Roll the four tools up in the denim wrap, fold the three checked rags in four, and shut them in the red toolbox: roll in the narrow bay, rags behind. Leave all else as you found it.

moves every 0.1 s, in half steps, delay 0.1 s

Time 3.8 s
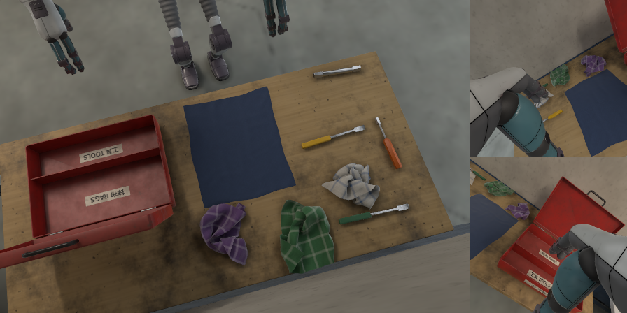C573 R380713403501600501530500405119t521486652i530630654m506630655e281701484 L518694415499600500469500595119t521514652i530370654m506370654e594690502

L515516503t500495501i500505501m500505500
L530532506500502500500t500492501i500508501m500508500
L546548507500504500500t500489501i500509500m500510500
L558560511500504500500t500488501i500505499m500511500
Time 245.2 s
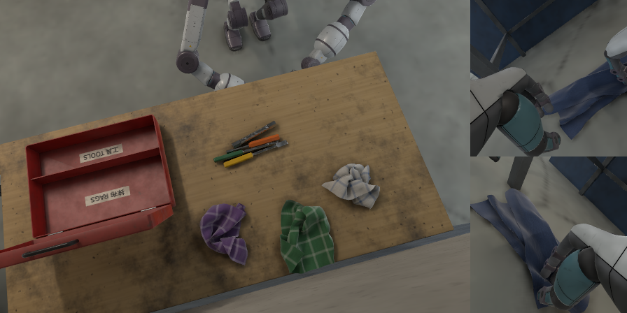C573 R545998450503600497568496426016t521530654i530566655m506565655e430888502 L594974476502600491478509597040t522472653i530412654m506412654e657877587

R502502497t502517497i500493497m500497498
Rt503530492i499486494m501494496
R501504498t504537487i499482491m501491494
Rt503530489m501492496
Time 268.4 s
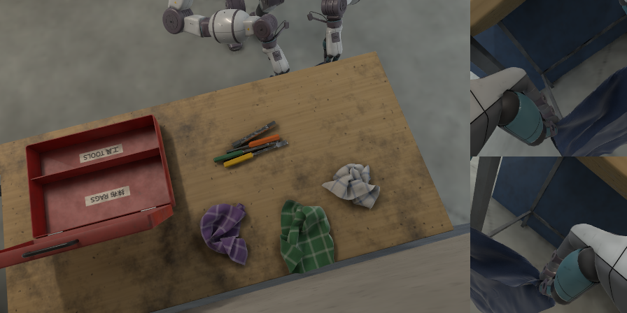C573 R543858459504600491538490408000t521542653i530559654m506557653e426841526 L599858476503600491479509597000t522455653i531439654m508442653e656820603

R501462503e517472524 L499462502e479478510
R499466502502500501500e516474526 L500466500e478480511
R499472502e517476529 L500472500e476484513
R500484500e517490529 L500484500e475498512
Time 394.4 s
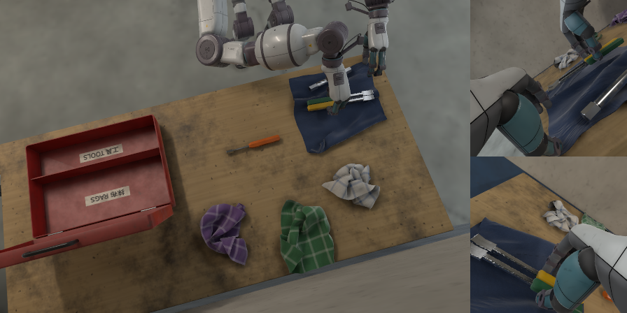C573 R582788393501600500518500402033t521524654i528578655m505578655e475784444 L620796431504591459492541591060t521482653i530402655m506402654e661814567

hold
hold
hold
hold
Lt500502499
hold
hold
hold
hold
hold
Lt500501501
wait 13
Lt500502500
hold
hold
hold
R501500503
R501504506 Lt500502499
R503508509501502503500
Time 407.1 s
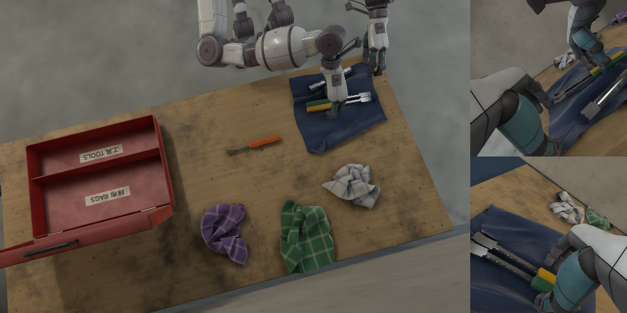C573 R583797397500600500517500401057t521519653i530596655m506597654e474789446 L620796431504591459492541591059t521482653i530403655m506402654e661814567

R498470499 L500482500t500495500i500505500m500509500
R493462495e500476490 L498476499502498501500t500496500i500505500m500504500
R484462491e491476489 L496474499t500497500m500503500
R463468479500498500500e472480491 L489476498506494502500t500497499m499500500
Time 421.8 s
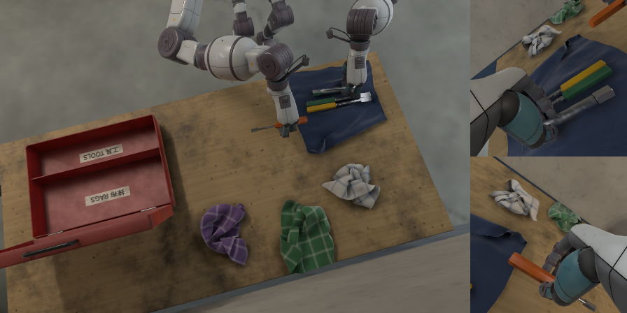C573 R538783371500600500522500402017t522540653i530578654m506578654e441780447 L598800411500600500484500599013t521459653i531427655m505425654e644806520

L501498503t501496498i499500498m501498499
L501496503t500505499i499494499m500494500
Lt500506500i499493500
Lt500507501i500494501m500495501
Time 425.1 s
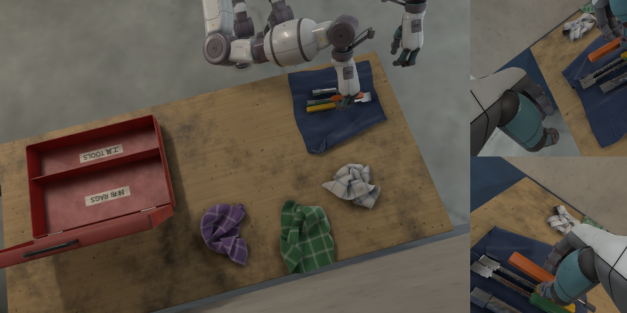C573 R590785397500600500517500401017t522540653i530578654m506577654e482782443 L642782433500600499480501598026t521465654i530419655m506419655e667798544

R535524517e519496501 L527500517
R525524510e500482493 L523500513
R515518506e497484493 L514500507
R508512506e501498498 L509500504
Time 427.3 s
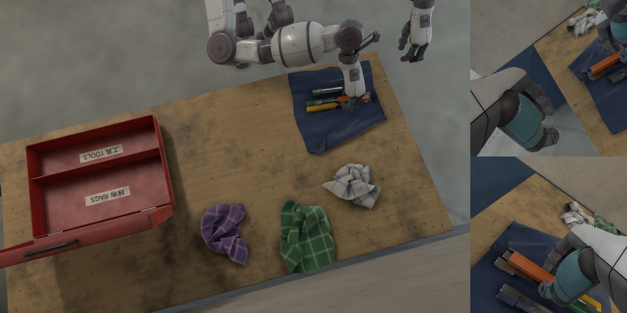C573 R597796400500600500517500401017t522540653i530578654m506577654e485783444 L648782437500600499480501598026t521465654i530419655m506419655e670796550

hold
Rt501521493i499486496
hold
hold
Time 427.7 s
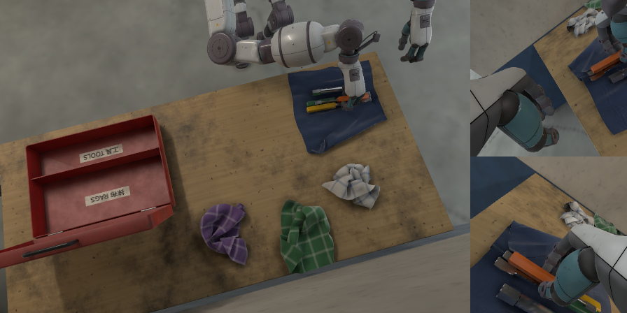C573 R597795400500600500517500401017t522540653i530578654m506577654e485783444 L648782437500600499480501598026t521465654i530419655m506419655e670796550

Rt501511497i500493498m500496499
Rt501500500i501500500m500499500
Rt500499500i500501500m500501500
R498500499i500501500
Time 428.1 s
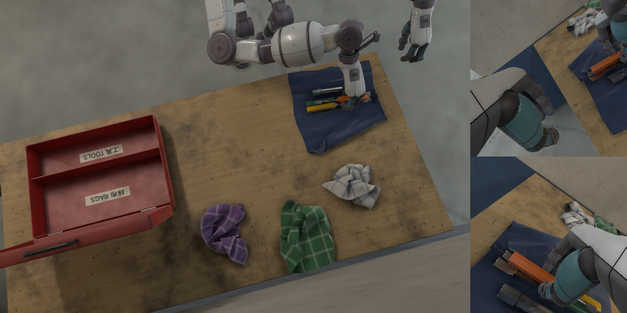C573 R597795400500600500517500401019t522538654i530579655m506578654e485783444 L648782437500600499480501598026t521465654i530419655m506419655e670796550

Rt500500499i500501500m500501500
R500500500t500499500i500501500m500502500
Rt500495500i500505500m500505500
Rt499490500i500508500m500509500
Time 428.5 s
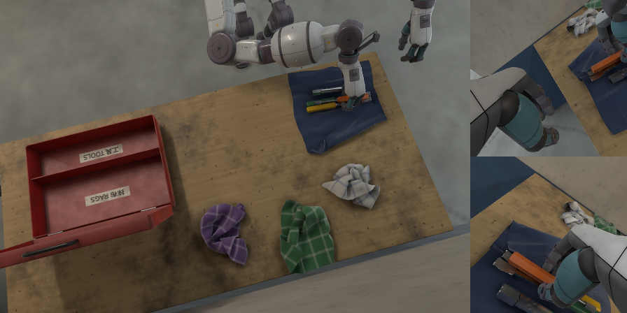C573 R597795400500600500517500401024t522536653i530581655m506581654e485783444 L648782437500600499480501598026t521465654i530419655m506419655e670796550

Rm500507500
Rt499495500i500503500
Rt500499500
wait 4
R500498500
hold
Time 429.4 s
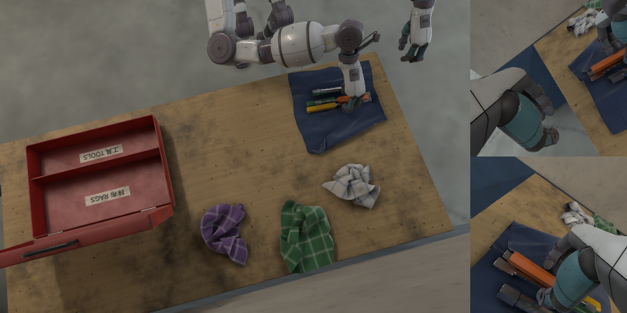C573 R597795400500600500517500401038t521528653i530587655m506588654e485783444 L648782437500600499480501598026t521465654i530419655m506419655e670796550

hold
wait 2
R500496500 Lt500502500i500497500m500498500
R500490500 Lt500506500i500494500m500494500
R500478500 Li500494500
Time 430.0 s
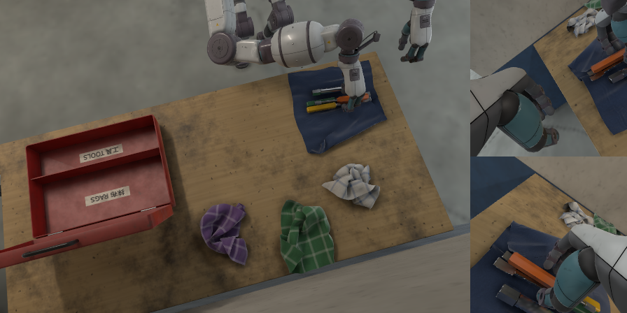C573 R597795400500600500517500401038t521528653i530587655m506588654e485783444 L648782437500600499480501598028t521466654i530418655m506418655e670796550

R497470501 L498500499
R488464506 L494500498
R476466513499500502500 L487502498
R459474520 L476502496
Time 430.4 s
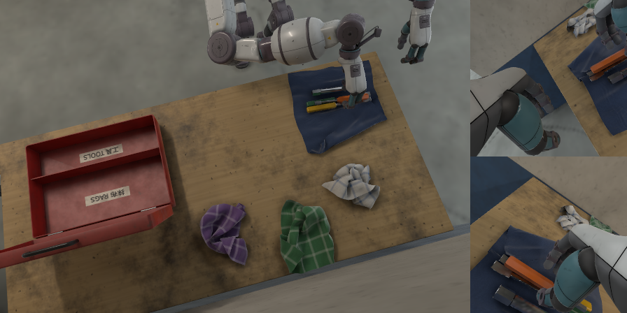C573 R596789401500600500517500401038t521529653i530587655m506588654e486781443 L647782437500600499480501598038t521471654i530413655m506413655e670796550

R443482529497500501500 L467502494498502499500
R432490535e437510500 L461502493
R426492537 L456504494
R425496538500498500500 L450508492500502500500
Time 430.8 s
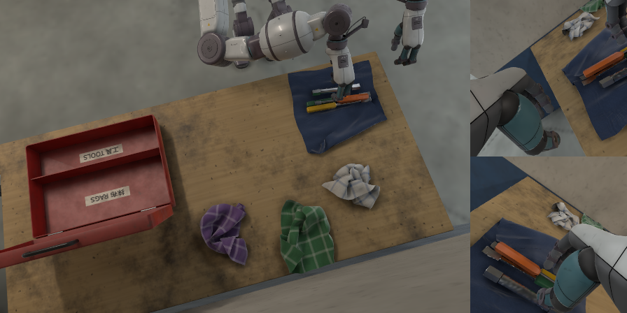C573 R584785407500600498517498401038t521529653i530587655m506588654e477782443 L641782435500600498481502598038t521471654i530413655m506413655e668798547

R427500539 L446514490
R428508540e428506509 L437520488500502500500
R431512537499500502500e417480501 L431524487
R436518533e409458495 L430528486
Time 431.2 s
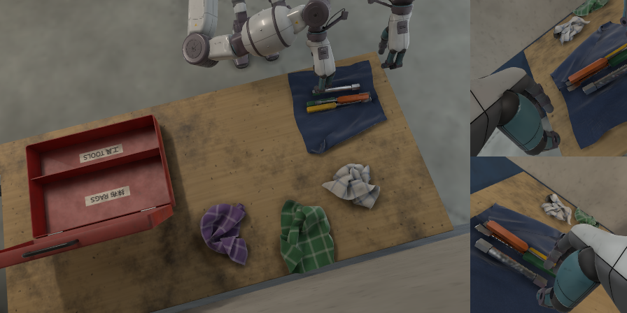C573 R569786415501600497518497402038t521529653i530587655m506588654e462784445 L629785433501600498482502598038t521471654i530413655m506413655e664801543

R441522530502500501500e420466500 L434530486
R458526519e443490509 L449532489
R473528511e465508512 L464530492
R487522505 L482522495
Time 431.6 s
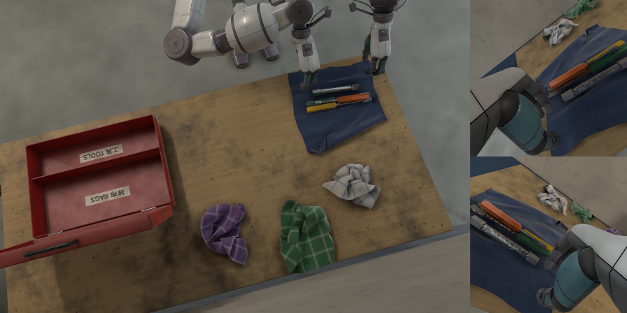C573 R558790420500600497518497402038t521529653i530587655m506588654e446779445 L617792431501600498482502598038t521471654i530413655m506413655e658805538

R493514503 L489514498
hold
R498502499
L500500500
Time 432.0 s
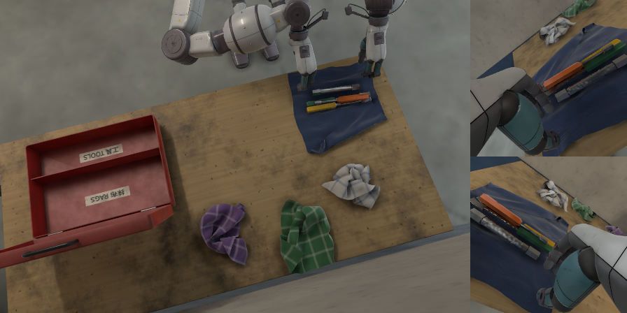C573 R557793420500600497518497402038t521529653i530587655m506588654e444781446 L615794430501600498482502598038t521471654i530413655m506413655e657807538

hold
Rt500498500i500502500m500501500
R502498497t500495500i500505500m500505500
R504494491t500492500i500508500m500508500 L500502500
R505490482t500493500i500507500m500507500 L500504500
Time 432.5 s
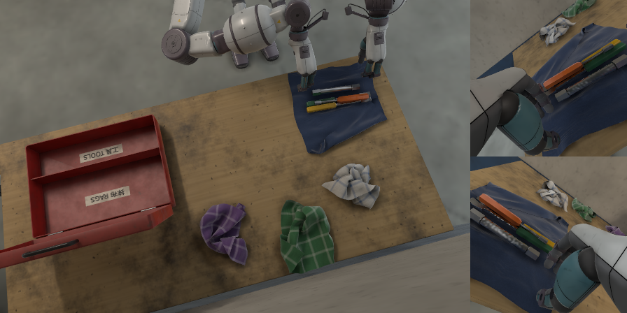C573 R557793420500600497518497402044t521526653i530591655m506590654e444780446 L615794430501600498482502598038t521471654i530413655m506413655e657807538

R508488474 L500506500
R511488464 L500506500
R515488457500502500500
R517492451503502499500e517486490 L500504500
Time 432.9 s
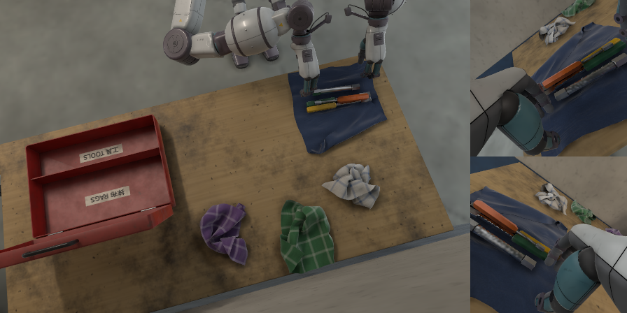C573 R559790414500600497518498402055t521520653i530596655m506596654e445779445 L615795430501600498482502598038t521471654i530413655m506413655e656807538

R518496449e517486490 L500504500
R518498446e516488491 L500506500
R517500451501502498500e519492494 L500506500
R516504455
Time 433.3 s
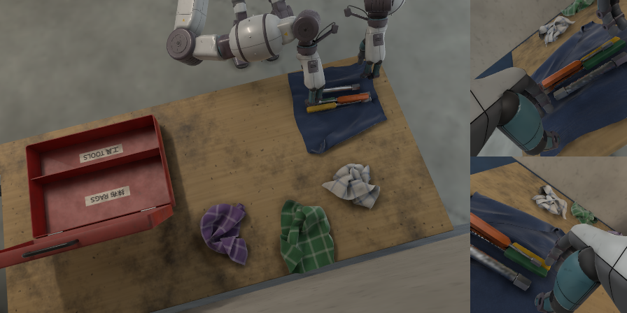C573 R563789403500600499517499401055t521520653i530596655m506596654e450776443 L615796430501600498482502598038t521471654i530413655m506413655e656808539

R513510463 L500506500
R509520472500500500500 L500508500
R506524480 L500508500499500502500
R505526486 L501506498
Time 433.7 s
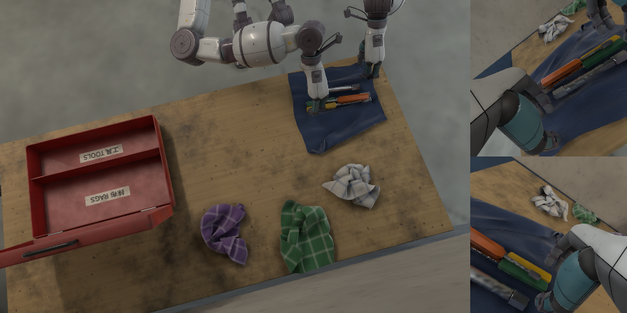C573 R565792397500600501516501401055t521520653i530596655m506596654e453776442 L615797430501600498482502598038t521471654i530413655m506413655e656808539

R502524489 L501504498
R501518496 L500504500
R501510498
R501504498
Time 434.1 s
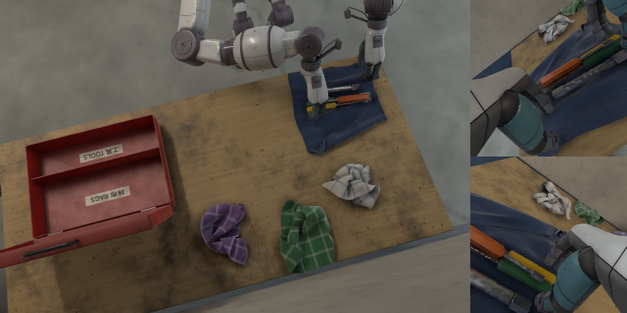C573 R566796395500600500516500401055t521520653i530596655m506596654e453778443 L615798430500600497482503598038t521471654i530413655m506413655e656809540

hold
R500500500
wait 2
L500504500
L500508500
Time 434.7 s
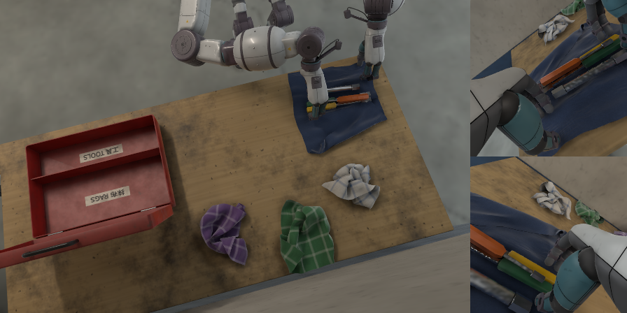C573 R566797395500600500516500401055t521520653i530596655m506596654e453778443 L615798430500600497482503598038t521471654i530413655m506413655e656809540

L500512500
L501510498501500498500
L500508500
L500500500500500500500
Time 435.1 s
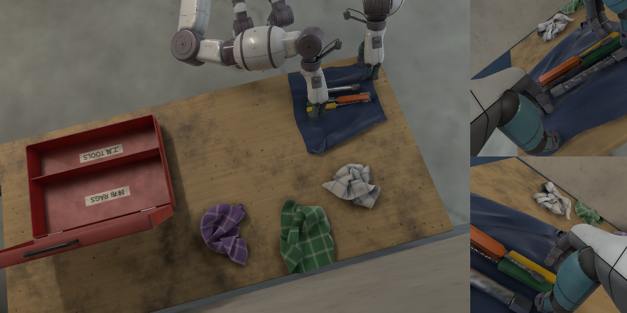C573 R566796395500600500516500401055t521520653i530596655m506596654e453778443 L615800430501600498482502598038t521471653i530413655m506413655e656809541

Lt501500500
Lt501500500
hold
hold
hold
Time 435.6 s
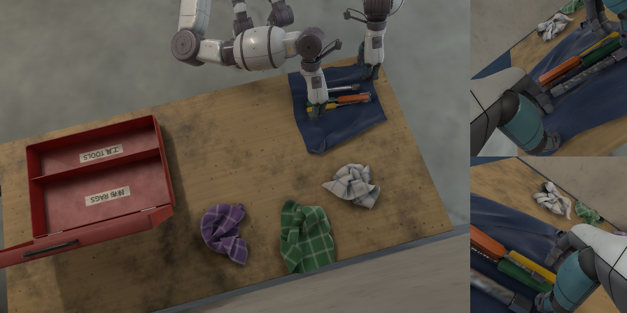C573 R566797395500600500516500401055t521520653i530596655m506596654e453778443 L615800430500600498482502598038t521471653i530413655m506413655e656809541

hold
L501504498
hold
L500506500
hold
Lt500499500
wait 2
R500504500t500504500i500496500m500497500
R502506501t500506500i500494500m500495500
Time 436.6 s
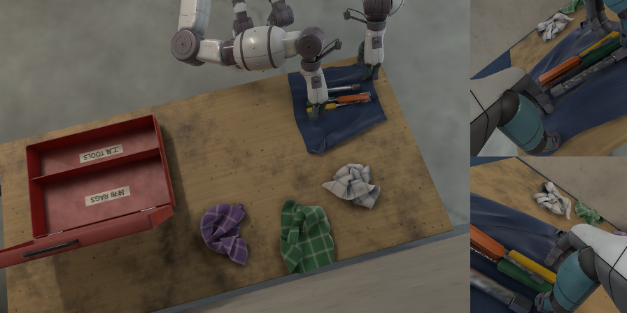C573 R566797395500600500516500401055t521520653i530596655m506596654e453778443 L615800430500600498482502598037t521471653i530413655m506413655e656809541

R502508501t500506500m500495500
R504508501t500501500i500499500m500499500
Rt500505499i500496499m500498499
Rt501512498i500492498m500496499
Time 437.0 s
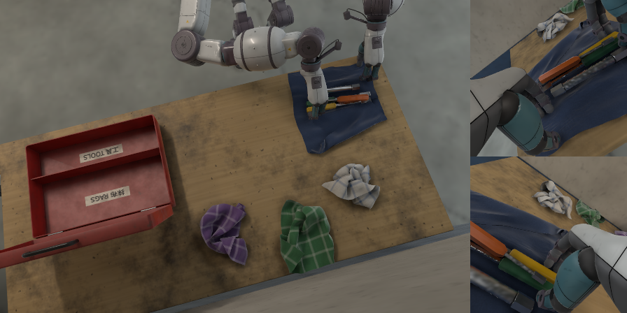C573 R566798395500600500516500401045t521525653i530591655m506592654e453779444 L615800430500600498482502598037t521471653i530413655m506413655e656809541

Rt501516497i500489498m500495499
Rt501512498
Rt500495501i500502501m500501501
Rt500493501
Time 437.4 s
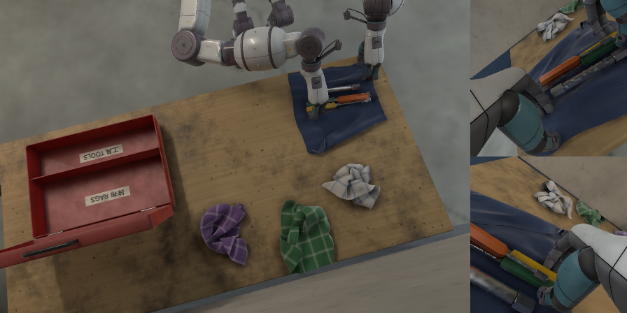C573 R566798395500600500516500401036t522531652i530587654m506589654e453779444 L615800430500600498482502598037t521471653i530413655m506413655e656809541

Rt500497501i500501501
Rt500506499i500496499m500498499
Rt501514498i500492498m500496499
Rt501518496i499489497m500494498
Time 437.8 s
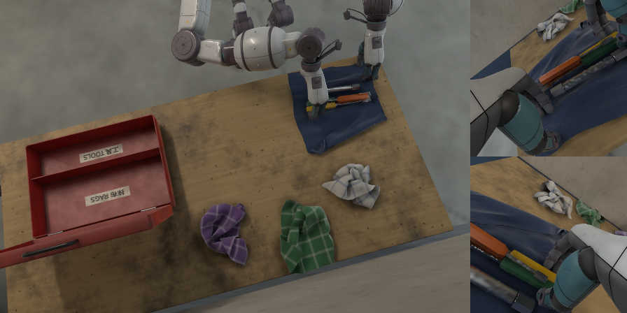C573 R566798395500600500516500401038t522530653i530587654m506589654e453779444 L615800430500600498482502598037t521471653i530413655m506413655e656809541

Rm500495499
hold
Ri500490498
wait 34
Rt502514497
hold
hold
hold
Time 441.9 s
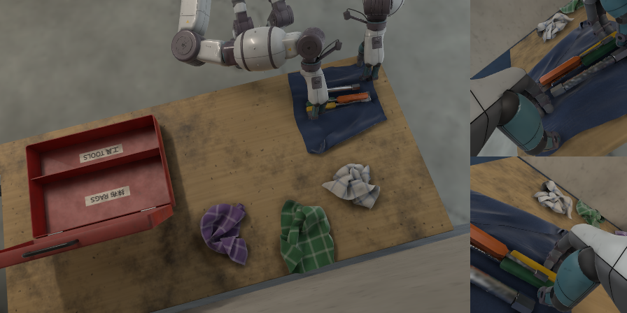C573 R566798395500600500516500401035t521532653i530587654m505588654e453779444 L615800430500600498482502598038t521471653i530413655m506413655e656809541

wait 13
Lt500500499
hold
hold
R498498499
hold
R494496498 Li500503499m500502499
R491496499 Lt501496500i500505499m500503499
R487496498 Lt501493500i500506499m500504499
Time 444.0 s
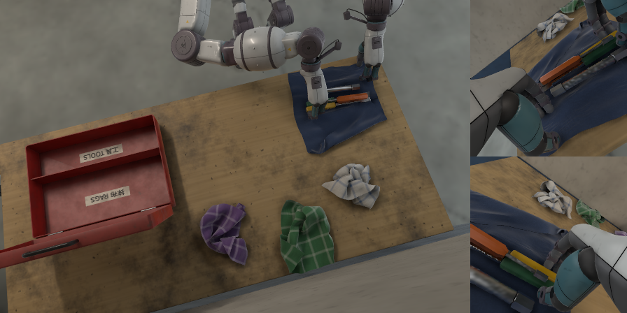C573 R566798395500600500516500401035t522532653i530587654m505588654e453779444 L615800430500600498482502598037t521471652i530414655m506413655e656809541

R487498498 Lt501493499i500505499
R485500497
R485500497 Lt500498500i500501500m500501500
R485502497 Lt499501501i500499501
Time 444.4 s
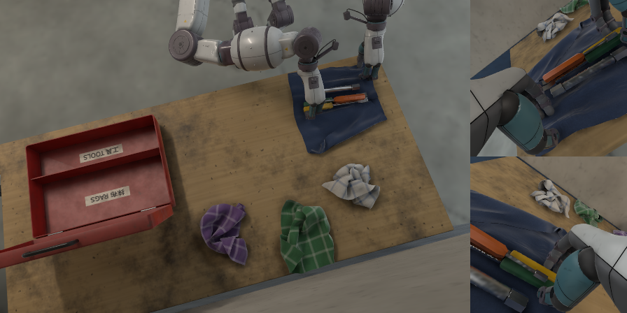C573 R563797395500600500516500401035t522532653i530587654m505588654e450779444 L615800430500600498482502598026t522465652i530420653m506417654e656809541

R489502498 Lt499503501
R494504498
R496502499 Lm500501501
hold
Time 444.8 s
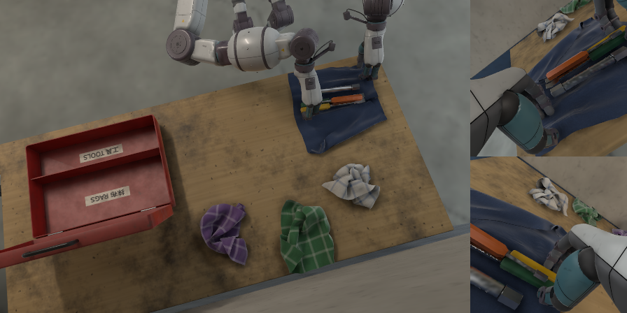C573 R561798394500600500516500401035t522532653i530587654m505588654e448779445 L615800430500600498482502598026t522465652i530419654m506417654e656809541

L500504500
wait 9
Rm501495499 Lt500503501
hold
hold
Lt500502501
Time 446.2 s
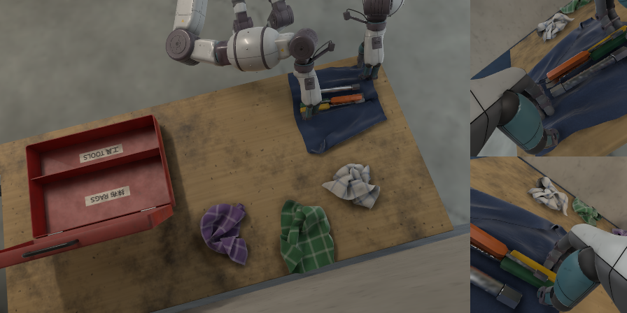C573 R561798394500600500516500401035t522532653i530587654m506587654e448779445 L615800430500600498482502598027t522466653i530419654m506418655e656809541

hold
hold
Li500501500
hold
Lm500501499
hold
Lm500501500
hold
hold
Lt500502500
hold
hold
Rt501515497
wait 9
Rt502515496
hold
hold
hold
